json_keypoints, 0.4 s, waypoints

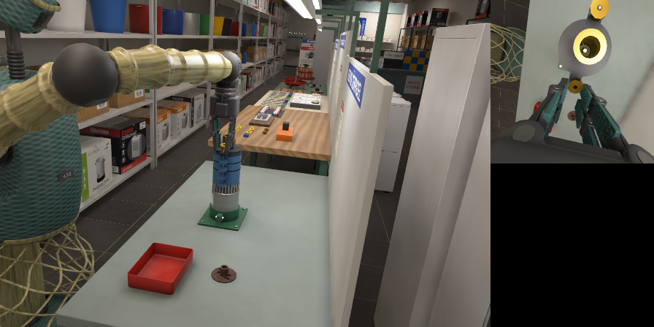R 627 202 1031, 0 0 -100, 99 14 0, 23. Base. Camera 1058 -873 1359, -30 90 -32, 94 33 7
{"arm": {"points": [626.9, 202.2, 1151.3, 606.0, 199.3, 1031.3, 648.7, 205.5, 1031.4]}, "base": [0.0, 0.0, 0.000]}

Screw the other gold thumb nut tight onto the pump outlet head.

{"arm": {"points": [626.4, 201.6, 1156.9, 609.8, 199.1, 1036.8, 644.0, 204.0, 1036.9]}, "base": [0.1, 0.0, 0.000]}
